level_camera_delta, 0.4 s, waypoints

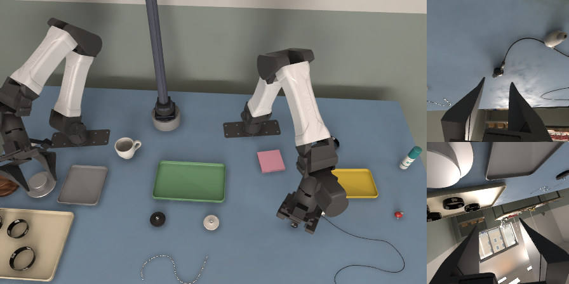R -479 775 441, 37 53 -77, 93 -15 34, 75. L 232 844 361, -18 92 -35, 86 -3 -52, 47. Camera 882, 0 80 60, 100 0 0

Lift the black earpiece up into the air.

L499519500501499504497
